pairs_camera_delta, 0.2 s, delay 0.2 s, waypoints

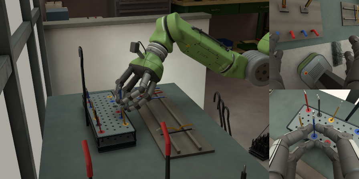R -24 34 766, -50 82 -27, -73 -23 65, 0, tips 18 -7 147, 18 8 147, -18 6 146, -18 -6 146. L 300 94 430, -46 64 61, -8 -72 69, 126, tips 18 74 147, 18 -74 147, -18 -74 147, -18 74 147. Base. Camera 394, -3 -93 -37

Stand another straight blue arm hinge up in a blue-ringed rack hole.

R: position x=+5 y=+9 z=+6 rotation rx=+7.7 ry=+2.2 rz=-6.9 thumb thumb_x=+0 thumb_y=+4 thumb_z=-2 index index_x=+0 index_y=-6 index_z=-2 middle middle_x=+0 middle_y=-4 middle_z=-2 ring ring_x=+0 ring_y=+4 ring_z=-2 | L: position x=+1 y=+0 z=+0 rotation rx=+0.0 ry=+0.0 rz=+0.1 | base forward=+0 left=+0 turn_left=+0.0
